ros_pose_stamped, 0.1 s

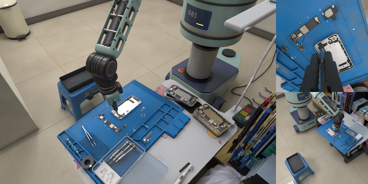R 711 76 484, -9 2 -100, -21 -98 0, 10. Camera 945 521 1083, -44 -55 -71, -77 63 -1
pose: {position: {x: 0.7112, y: 0.0765, z: 0.4835}, orientation: {x: -0.993, y: 0.108, z: 0.048, w: 0.005}}
gripper: {position: 0.0097}

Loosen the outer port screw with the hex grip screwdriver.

pose: {position: {x: 0.7101, y: 0.0741, z: 0.4839}, orientation: {x: -0.909, y: 0.415, z: 0.044, w: 0.020}}
gripper: {position: 0.0000}
